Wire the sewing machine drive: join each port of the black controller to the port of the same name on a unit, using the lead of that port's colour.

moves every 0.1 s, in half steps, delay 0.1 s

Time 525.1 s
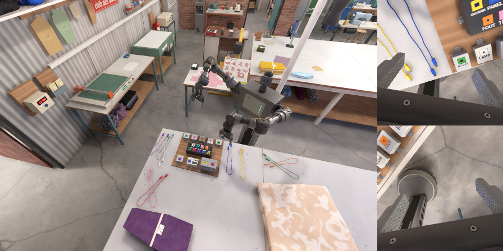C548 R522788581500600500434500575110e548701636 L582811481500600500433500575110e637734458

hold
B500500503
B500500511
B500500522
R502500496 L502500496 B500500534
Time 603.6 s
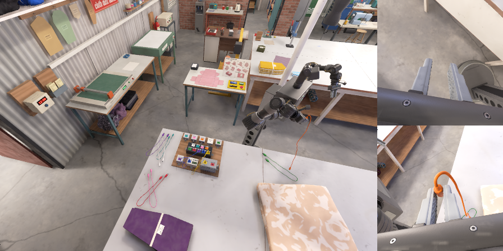C548 R702707450585550513515500401012e615727462 L881781601513585449403499474027e838742683

hold
hold
hold
hold
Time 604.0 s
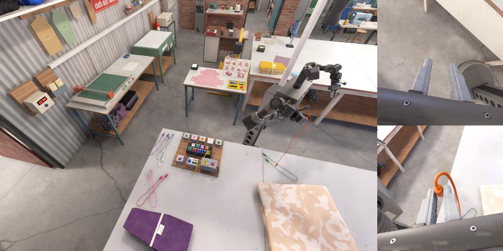C548 R702707450585550513515500401012e615727462 L881781601513585449403499474027e838742683

hold
hold
hold
hold
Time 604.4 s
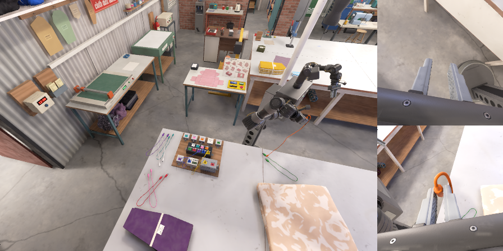C548 R702707450585550513515500401012e615727462 L881781601513585449403499474027e838742683

B500500499
B500500490
B500500476
R497500501 L499500497 B500500460
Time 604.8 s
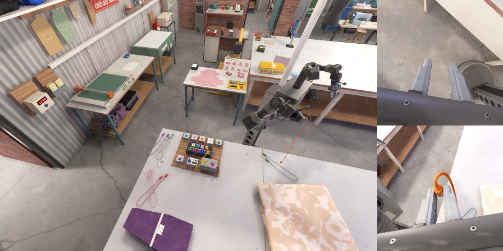C548 R701707451585550512514500401012e614727463 L881781600513585449403499475027e839742682

B500500448
B500500438
L499498497 B500500429
R497500501 B500500425
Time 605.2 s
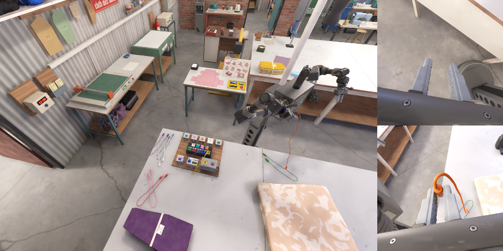C548 R684707456586550500500500400012e600728480 L884781577505585447401499489027e854742665

L501500498 B500500425
B500500430
B500500436
B500500446
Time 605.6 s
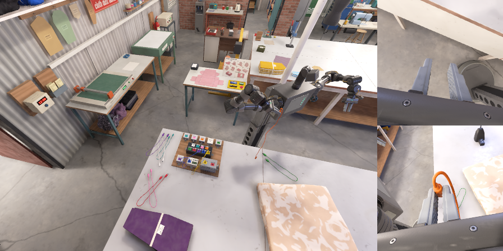C548 R660707468584550481478500402010e583728511 L882781543494585448401499511027e872742635

B500500458
R503500499 L501500503 B500500471
B500500487
R504498497 L503500504
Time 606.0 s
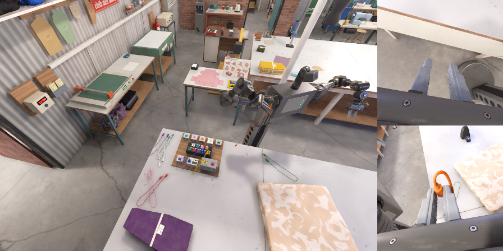C548 R647707478581550470465500406012e577728531 L877781523487585449403500524027e880742615

L503500504
hold
hold
hold
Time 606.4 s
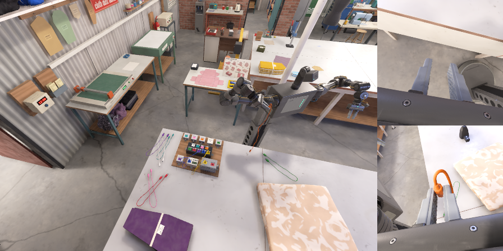C548 R647707478581550470465500406012e577727531 L877781523487585449403499525027e880742615

hold
hold
hold
hold
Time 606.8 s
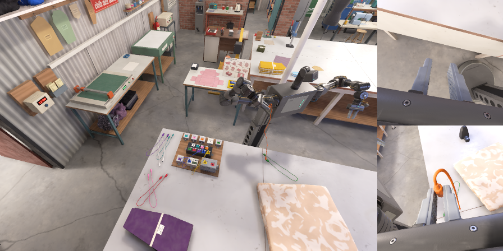C548 R647707478581550470465500406012e577727531 L877781523487585449403500525027e880742615

hold
hold
hold
hold
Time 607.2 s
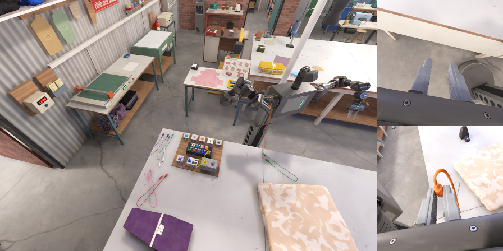C548 R647707478581550470465500406012e577727531 L877781523487585449403499525027e880742615

hold
hold
hold
hold
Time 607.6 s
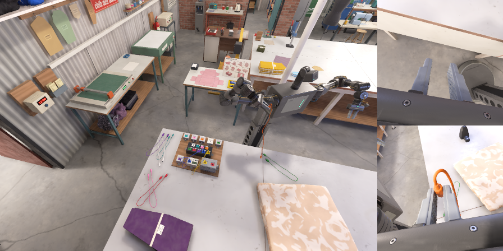C548 R647707478581550470465500406012e577727531 L877781523487585449403500525027e880742615

hold
hold
hold
hold
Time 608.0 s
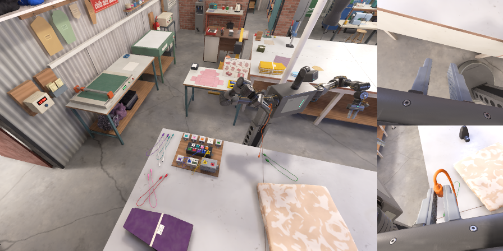C548 R647707478581550470465500406012e577727531 L877781523487585449403499525027e880742615

hold
hold
hold
hold
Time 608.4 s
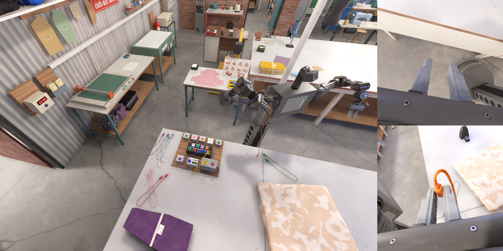C548 R647707478581550470465500406012e577727531 L877781523487585449403499525027e880742615

hold
hold
hold
hold
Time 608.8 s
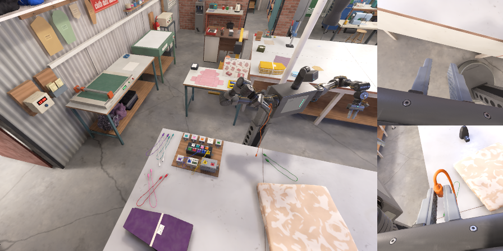C548 R647707478581550470465500406012e577727531 L877781523487585449403500525027e880742615

hold
hold
hold
hold
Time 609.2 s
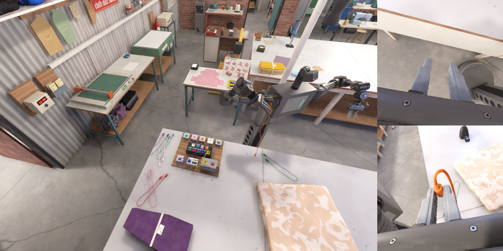C548 R647707478581550470465500406012e577727531 L877781523487585449403499525027e880742615

hold
hold
hold
hold
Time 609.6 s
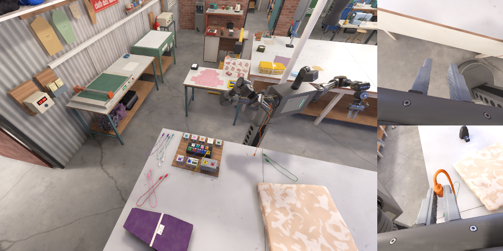C548 R647707478581550470465500406012e577727531 L877781523487585449403499525027e880742615

hold
hold
hold
hold
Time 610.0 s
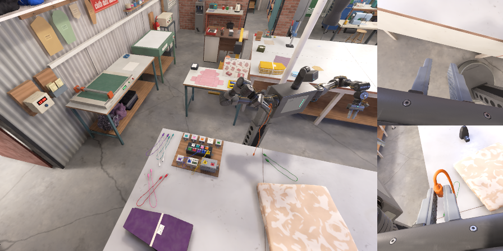C548 R647707478581550470465500406012e577727531 L877781523487585449403499525027e880742615

hold
hold
hold
hold
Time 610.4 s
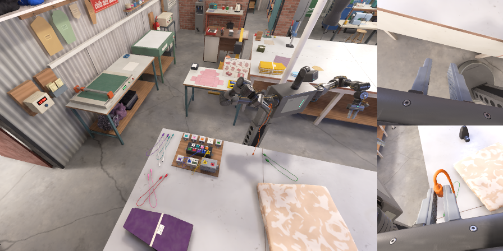C548 R647707478581550470465500406012e577727531 L877781523487585449403499525027e880742615

hold
hold
hold
hold
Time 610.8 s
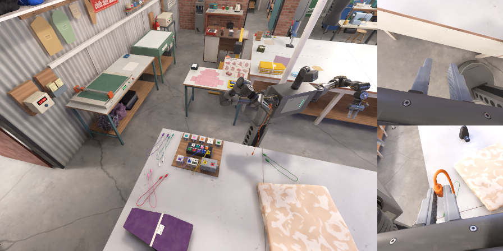C548 R647707478581550470465500406012e577727531 L877781523487585449403499525027e880742615

hold
hold
hold
hold
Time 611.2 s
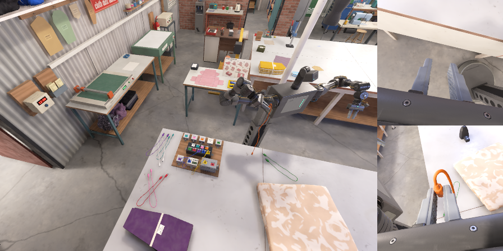C548 R647707478581550470465500406012e577727531 L877781523487585449403499525027e880742615

hold
hold
hold
hold
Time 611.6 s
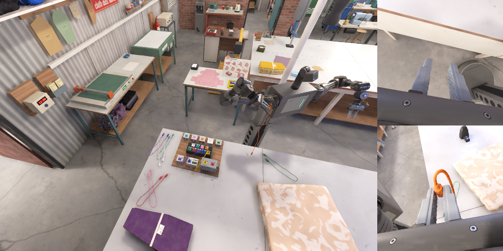C548 R647707478581550470465500406012e577727531 L877781523487585449403499525027e880742615

hold
hold
hold
hold
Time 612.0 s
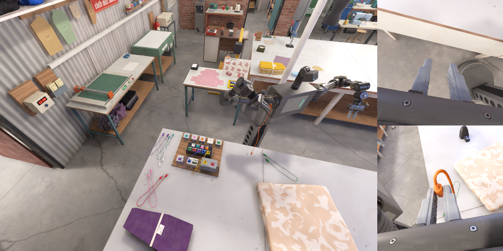C548 R647707478581550470465500406012e577727531 L877781523487585449403499525027e880742615

hold
hold
hold
hold
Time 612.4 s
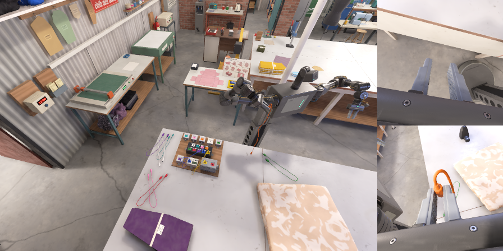C548 R647707478581550470465500406012e577727531 L877781523487585449403499525027e880742615

hold
hold
hold
hold
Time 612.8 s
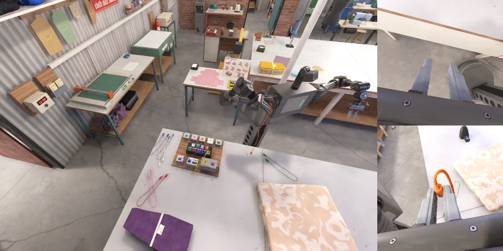C548 R647707478581550470465500406012e577727531 L877781523487585449403499525027e880742615

hold
R503502499
R519512498502502496500e497524488
R534526494503504495500e495538491
R528546489504506491500e494550522
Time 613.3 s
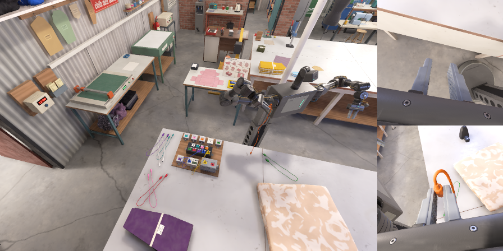C548 R648708478581550470464501407012e577729530 L877781523487585449403499525027e880742615

R509564486505508489500
R493576488504508486500
R468592489504510486500
R442608488506512487500
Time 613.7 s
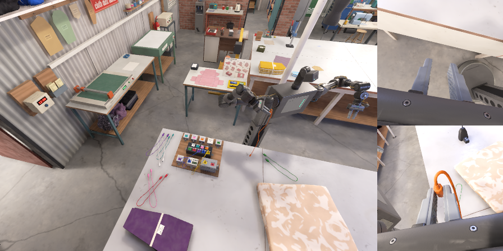C548 R652719476583545467460506408012e576739538 L877781523487585449403499525027e880742615

R418616492506516487500
R406612502507520490500e528542604
R397604516506526492500
R392598526507530494500
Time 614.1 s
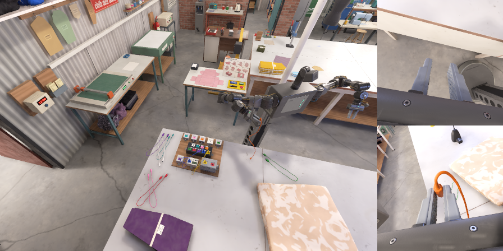C548 R638740474583539461453513413012e579749560 L877781523487585449403499525027e880742615

R390590532506530496500
R387590533507530499500
R391590530506530501500
R390594525506530501500
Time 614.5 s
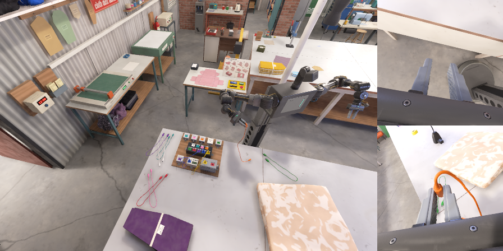C548 R616759480576537446437519424012e587752577 L877781523487585449403499525027e880742615

R394596523506530505500
R393600520507528508500
R394602518508528511500
R396604513509528513500
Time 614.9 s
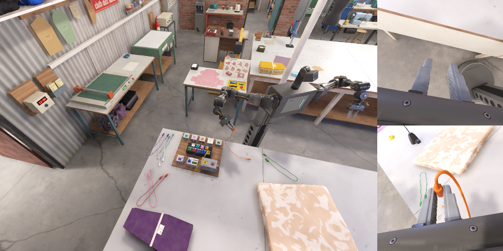C548 R595778485563541434423520439012e590751585 L877781523487585449403499525027e880742615

R397606511510530516500
R401604508510528516500
R401604508512528517500
R401604508514528518500
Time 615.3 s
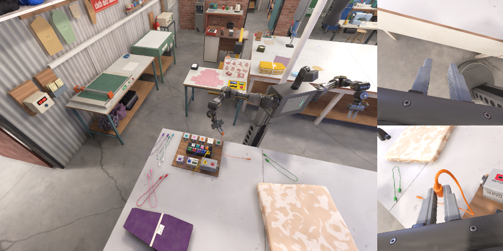C548 R575799488546550426412516456012e590752584 L877781523487585449403499525027e880742615

R401606508515526520500
R404608507515524520500
R414610504515520520500
R428610503514518518500
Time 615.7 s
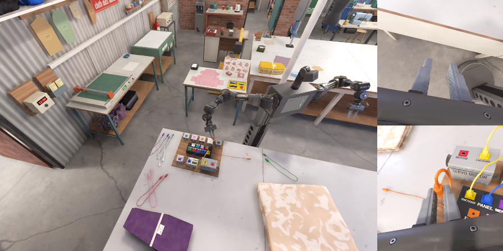C548 R556820490526561425404508473012e588757579 L877781523487585449403499525027e880742615

R449606500509514513500
R468598498505508509500
R485580495503504504500
R493560497
